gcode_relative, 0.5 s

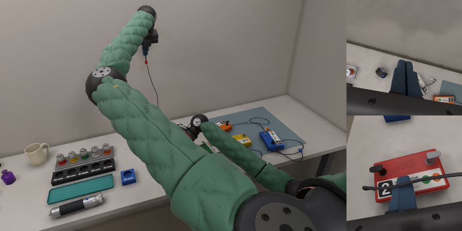R 800 234 43, -11 71 -70, 99 16 0, 0. L 1124 256 470, 46 7 -88, 6 -100 -5, 1. Camera -65 406 845, 82 -18 -54, -26 -96 -8

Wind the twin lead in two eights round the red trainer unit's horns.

T1 G91 G1 X0.0 Y-0.5 Z-0.9
T2 G91 G1 X0.2 Y-0.8 Z-101.5 A0.0 B0.0 C0.0 S0.2
